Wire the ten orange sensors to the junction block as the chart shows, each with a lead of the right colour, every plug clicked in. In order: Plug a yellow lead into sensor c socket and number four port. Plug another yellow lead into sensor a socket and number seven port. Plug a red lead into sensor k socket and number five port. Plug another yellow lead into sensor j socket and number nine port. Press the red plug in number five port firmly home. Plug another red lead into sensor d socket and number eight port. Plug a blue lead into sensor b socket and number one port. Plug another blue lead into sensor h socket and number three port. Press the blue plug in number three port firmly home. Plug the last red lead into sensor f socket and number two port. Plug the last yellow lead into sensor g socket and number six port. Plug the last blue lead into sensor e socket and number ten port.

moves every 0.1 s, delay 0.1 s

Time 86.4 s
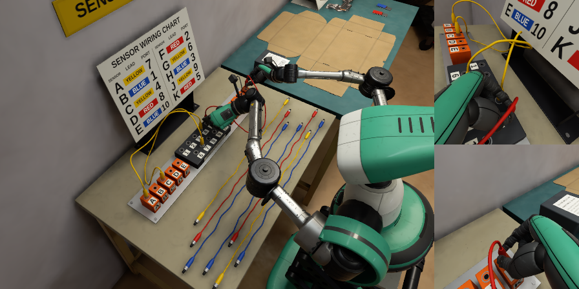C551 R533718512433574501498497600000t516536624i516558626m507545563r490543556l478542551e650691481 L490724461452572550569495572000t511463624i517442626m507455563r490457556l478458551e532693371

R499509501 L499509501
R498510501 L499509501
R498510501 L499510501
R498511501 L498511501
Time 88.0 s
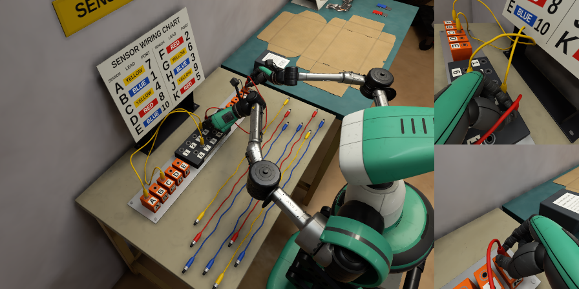C551 R533720512432573502498496600000t519536624i516557626m507545563r490543556l478542551e650692481 L491727460452571551569495572000t518463625i516444625m507455563r490457556l478458551e532695371

R497505501 L494514504
R496502501 L494509504
R496499501 L494504504
R496499501 L495500504
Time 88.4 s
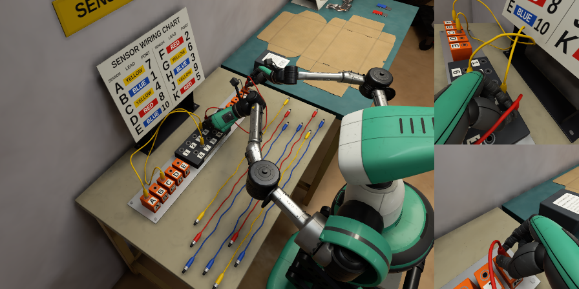C551 R533720512433575501498497600000t517536624i516558626m507545563r490543556l478542551e650692481 L490727461452572550569495572000t518463625i516444625m507455563r490457556l478458551e532695371

L496498504
Rt502523491i505476489 L496498503t501471487i505525488
Rt502524490i505474488 Lt501477491i504521491r500500501
Rt503527488i506472486 Lt501482494i503516494m499501502r500501502l500500501
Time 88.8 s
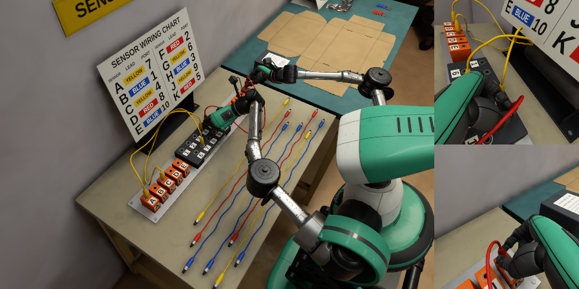C551 R532719512434575501498498600001t517535624i516557626m507545563r490543556l478542551e650692481 L490726461453573549569495573000t516462625i516443625m507455563r490457556l478458551e533694372

Rt503530486i506469484 Lt500488496i502510496m499501503r500501502l500501502
Rt503523490i505476489 Lt500491497i502508497m500500502
Rt501508498i502492498 L499501500t500495498i501505498m500500502r500501502
R500501500t500499500i500501500 L500501499t500503499i500498499m500500502r500503504l500500502
Rt500499500i500501500 Lt499507500i499494500m500502505r500501506l501501505
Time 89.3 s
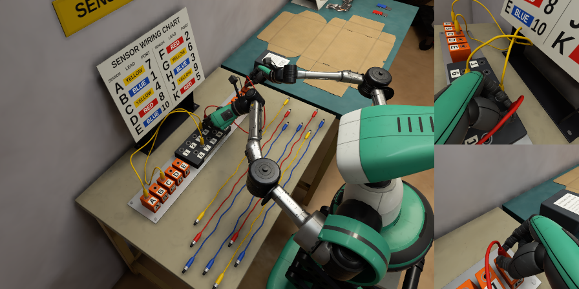C551 R532719512434575501498498600002t516534624i516558626m507545563r490543556l478542551e650691481 L490726461453573550569495573000t516463625i516442625m506455566r490459559l478459553e533694372

Rt500498500i499502500 Lt499508500i499493500m500500504l500501504
R500501500t500498500 Lt499507500m500500502r500499503l500500503
R501499500t500495499i499506499m500500502r500499501l500499501 L501499499t500503500m500500502r500500502l500500502
R506493500t499495500m500500504r500500503 L506492495m500500502
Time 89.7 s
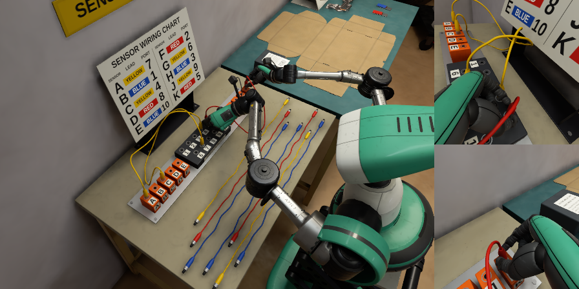C551 R532719512434575500498498600006t516532624i515560626m507545563r490543556l478542551e650691481 L490726461453573550569495573011t514472624i515435625m506456570r490459565l478460558e533694372

R512486500t499498500i500504499m500499504r500499504l501498505 L510483490t501499500i500501500m500500502
R518478499i500501500m499499507r500499503l501499503 L514471486i500501500m500500502l501501501e490484488
R521470499r500498506l501499506 L515462484t500499500e492474489
R520461499m500501504 L514452485m500500502e496467491
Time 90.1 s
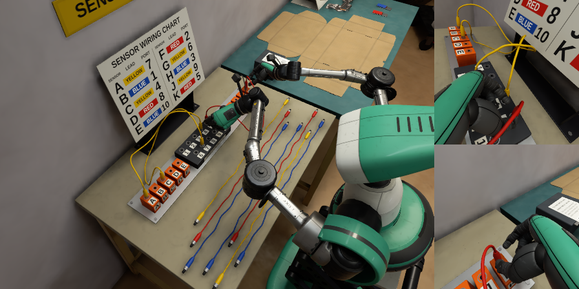C551 R537713512434575500498498600011t515529624i515566625m506543570r490542560l478540555e655690480 L494718457453573550569495572010t515471624i515435625m507456573r490460566l479461559e529688367

R517458499501500499500i500499500m500500502r500499504l500499504 L510450487498500499500e501465493
R514464499503498495500m500500502 L504456483493504499500e498465488
R513475498505495490500r500500501 L501469477488507499500e492474481
R511489496506493487500m500500502 L498486472485510498500e486485478
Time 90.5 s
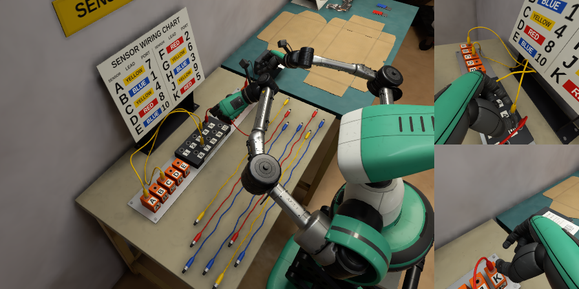C551 R544699512435576501497496600010t515529624i515565625m506543573r490540565l478539559e658688479 L498701452454575548570498571010t515471624i515436625m507456574r490460566l479461560e529677364

R509499495507492486500m500500501 L496498472484511498500e486486477
R508504496508492486500 L495504472483511498500e488482475
R509508496508493485500e500498500 L495508472483511498500e492481475
R509505497508493486500e498499500 L495506472483511498500e492484477
